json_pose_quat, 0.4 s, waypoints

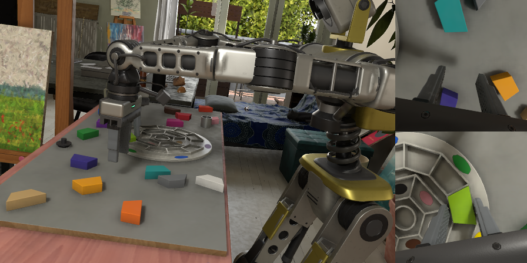R 570 -85 945, -9 33 -94, 97 25 -1, 39. L 601 117 966, 0 0 -100, 41 91 0, 49. Base. Camera 643 912 1266, -25 -93 -29, -97 22 12
{"right": {"position": [0.570, -0.085, 0.945], "rotation": [0.140, -0.602, -0.779, -0.104], "gripper": 0.039}, "left": {"position": [0.601, 0.117, 0.966], "rotation": [0.000, 0.211, 0.978, -0.002], "gripper": 0.049}, "base": [0.000, 0.000, 0.000]}

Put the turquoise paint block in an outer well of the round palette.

{"right": {"position": [0.575, -0.099, 0.979], "rotation": [0.121, -0.556, -0.816, -0.104], "gripper": 0.053}, "left": {"position": [0.580, 0.118, 0.985], "rotation": [0.000, 0.146, 0.989, 0.000]}}
